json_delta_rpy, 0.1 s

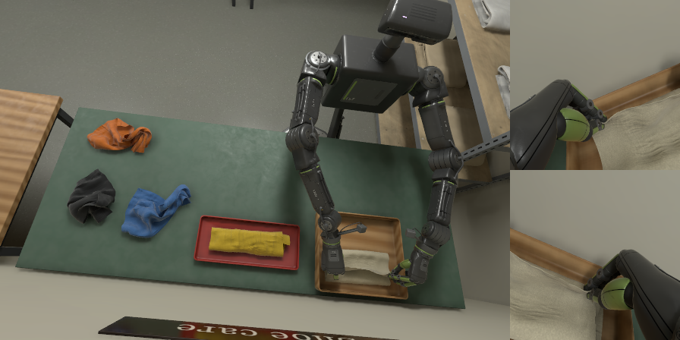R 766 -60 52, 30 33 -89, 95 -1 31, 0, tips 14 43 125, 24 49 125, 6 52 126, -10 43 56, -22 42 51. L 770 149 62, 30 -35 -89, -95 1 -33, 0, tips 15 -42 125, 24 -47 124, 6 -50 127, -10 -43 56, -22 -42 51. Base. Camera 752 -448 1005, -34 5 -94, -9 99 8

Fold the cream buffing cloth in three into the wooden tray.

{"right": {"position": {"x": 5.4, "y": -0.6, "z": -4.6}, "rotation": {"roll": 0.1, "pitch": -0.5, "yaw": 0.1}, "grip": 0.01}, "left": {"position": {"x": 5.3, "y": -0.7, "z": -3.3}}}
